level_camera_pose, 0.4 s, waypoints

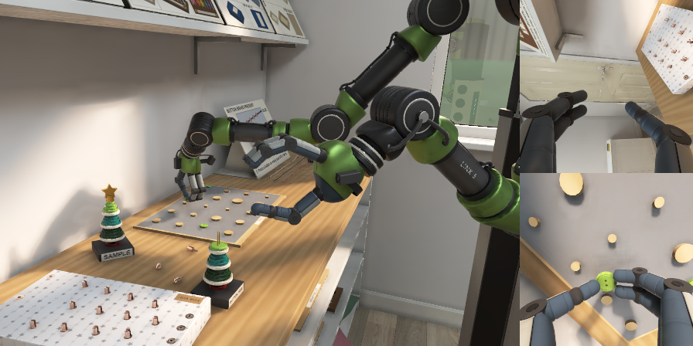R -198 427 1230, -1 100 1, 63 2 -77, 16, tips 0 -16 128, 12 17 130, -12 17 130. L 5 173 571, -96 13 -26, 13 99 3, 53, tips 0 35 145, 12 -35 146, -12 -35 146. Base. Camera 1265, 1 26 96, 100 -4 0
R451607558499600501563502423016t500500500i500500500m500500500 L501543393404513474513599503053t500500500i500500500m500500500 B500500500

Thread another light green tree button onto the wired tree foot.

R458599531500600500571500429001t500503498i500497499m500497498
